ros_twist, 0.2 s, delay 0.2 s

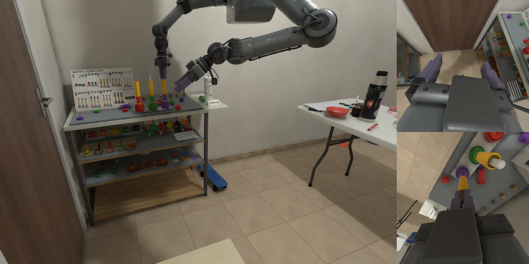R 476 -270 1062, 1 0 -100, 91 -41 1, 10. L 357 320 1124, 78 0 -62, 0 -100 0, 94. Base. Camera 326 1249 1326, -5 -91 -41, -100 6 0

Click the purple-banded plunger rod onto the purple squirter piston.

right_twist: {linear: {x: 0.000, y: 0.000, z: 0.000}, angular: {x: 0.00, y: 0.00, z: 0.00}}
right_gripper: {position: 0.027}
left_twist: {linear: {x: 0.000, y: 0.000, z: 0.000}, angular: {x: 0.00, y: 0.00, z: 0.00}}
left_gripper: {position: 0.094}
cmd_vel: {linear: {x: 0.000, y: 0.000}, angular: {z: 0.00}}
